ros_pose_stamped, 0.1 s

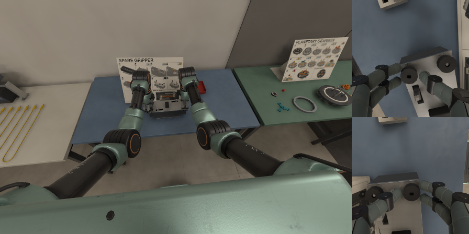R 615 -107 897, 0 0 -100, -100 5 0, 27, tips 0 -22 145, 12 21 146, -12 22 146. L 614 103 897, 0 0 -100, 94 -34 0, 26, tips 0 22 145, 12 -22 146, -12 -21 146. Base. Camera 125 -7 1530, 54 -5 -84, -10 -100 0
right_pose: {position: {x: 0.6150, y: -0.1073, z: 0.8971}, orientation: {x: 0.691, y: -0.723, z: -0.002, w: 0.001}}
right_gripper: {position: 0.0267}
right_thumb: {thumb_x: 0.0000, thumb_y: -0.0222, thumb_z: 0.1450}
right_index: {index_x: 0.0115, index_y: 0.0213, index_z: 0.1462}
right_middle: {middle_x: -0.0115, middle_y: 0.0219, middle_z: 0.1464}
left_pose: {position: {x: 0.6141, y: 0.1028, z: 0.8967}, orientation: {x: 0.817, y: 0.576, z: -0.001, w: 0.001}}
left_gripper: {position: 0.0264}
left_thumb: {thumb_x: 0.0000, thumb_y: 0.0221, thumb_z: 0.1453}
left_index: {index_x: 0.0115, index_y: -0.0215, index_z: 0.1463}
left_middle: {middle_x: -0.0115, middle_y: -0.0211, middle_z: 0.1461}
base: {forward: 0.0000, left: 0.0000, turn_left: 0.000}

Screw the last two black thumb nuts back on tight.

right_pose: {position: {x: 0.6154, y: -0.1071, z: 0.8969}, orientation: {x: 0.684, y: -0.729, z: -0.002, w: 0.001}}
right_gripper: {position: 0.0216}
right_thumb: {thumb_x: 0.0000, thumb_y: -0.0182, thumb_z: 0.1450}
right_index: {index_x: 0.0115, index_y: 0.0172, index_z: 0.1462}
right_middle: {middle_x: -0.0115, middle_y: 0.0179, middle_z: 0.1464}
left_pose: {position: {x: 0.6145, y: 0.1028, z: 0.8965}, orientation: {x: 0.822, y: 0.569, z: -0.001, w: 0.000}}
left_gripper: {position: 0.0205}
left_thumb: {thumb_x: 0.0000, thumb_y: 0.0171, thumb_z: 0.1453}
left_index: {index_x: 0.0115, index_y: -0.0175, index_z: 0.1463}
left_middle: {middle_x: -0.0115, middle_y: -0.0171, middle_z: 0.1461}
base: {forward: 0.0001, left: 0.0000, turn_left: 0.000}
